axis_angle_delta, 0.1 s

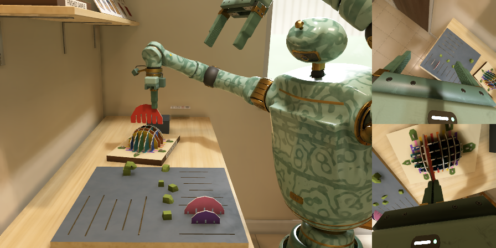R 441 -543 200, -1 1 -100, -58 -81 -1, 2. L 522 107 473, 53 0 -85, 0 -100 0, 110. Base. Camera 916 751 490, -42 -87 -26, -90 43 2

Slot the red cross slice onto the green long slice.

right position: 0.0 -1.6 -0.8; rotation: -0.62 -0.71 -0.34 0.7; gripper: 0.0
left position: 0.0 0.0 0.0
base: 0.0 0.0 0.0
